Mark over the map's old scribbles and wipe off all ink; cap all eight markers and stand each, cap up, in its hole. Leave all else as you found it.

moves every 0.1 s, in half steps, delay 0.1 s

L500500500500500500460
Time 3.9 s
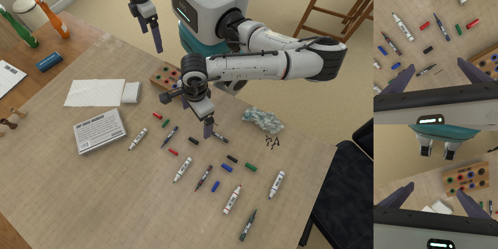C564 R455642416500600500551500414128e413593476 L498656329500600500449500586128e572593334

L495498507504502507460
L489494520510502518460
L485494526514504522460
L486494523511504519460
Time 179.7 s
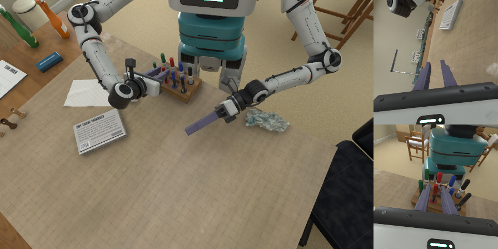C564 R467652386536551578591500458030e409604398 L489655318412524459500586550029e616644378

R493456480e508472493 Le500500500
R492438475e515442493
R494424478e523410493
R498418486500500500500e531390499
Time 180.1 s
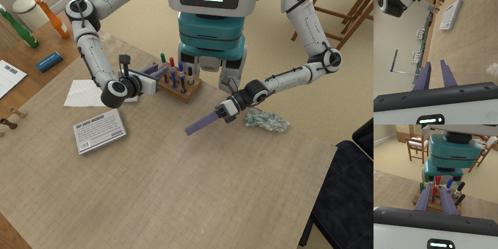C564 R465643382536551578591500458030e411597397 L489655318412524459500586550029e616644378

R497434497e527410503
R495456504e518438508
R495480504500500500500e510466505
R498494501
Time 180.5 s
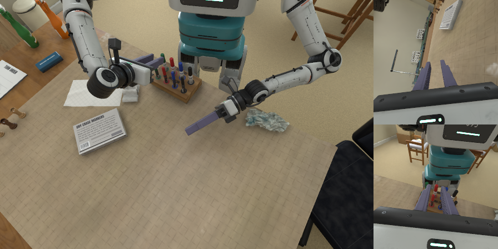C564 R465629380536551578591500458030e416578397 L489655318412524459500586550029e616644378

R500500500
hold
R497500500
R483500499493502498500e482504510
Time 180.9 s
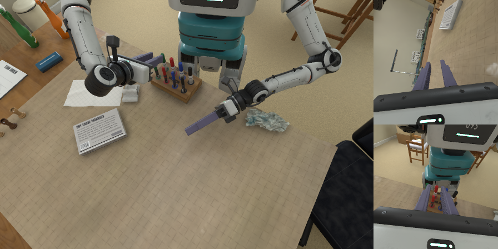C564 R464628381536551578591500457030e416576397 L489655318412524459500586550029e616644378

R462498493485502497500e463510524
R434496491473504497500e441508545
R412496487465504496500e435500562
R403494486459504496500e439494567
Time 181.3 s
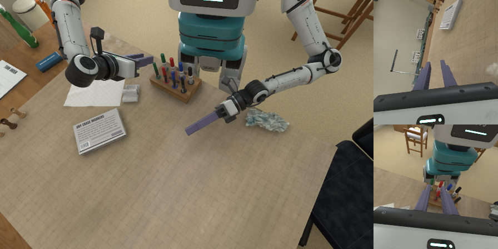C564 R454628379539562568589492456030e409577403 L489655318412524459500586550029e616644378

R408494485461504497500e449492566
R426496488469502498500e464496550
R450496491480500499500e479498531
R475498495490500501500
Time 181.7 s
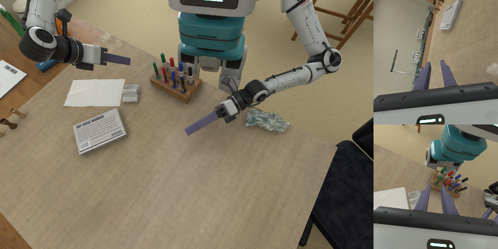C564 R435627376543576549588478458030e397576417 L489655318412524459500586550029e616644378

hold
R500500500
hold
hold
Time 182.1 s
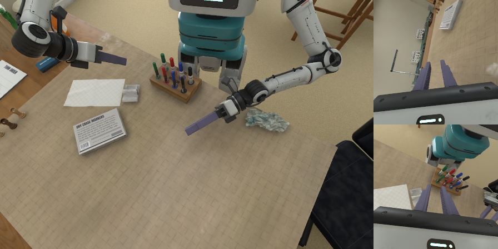C564 R433626376542578547588477458030e396576419 L489655318412524459500586550029e616644378

hold
hold
hold
hold
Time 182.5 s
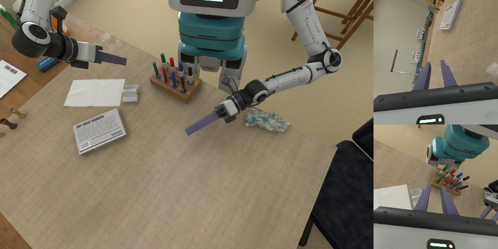C564 R433626376542578547588477458030e396576419 L489655318412524459500586550029e616644378

hold
hold
hold
hold
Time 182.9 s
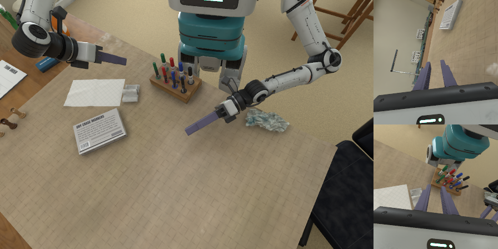C564 R433626376542578547588477458030e396576419 L489655318412524459500586550029e616644378

done
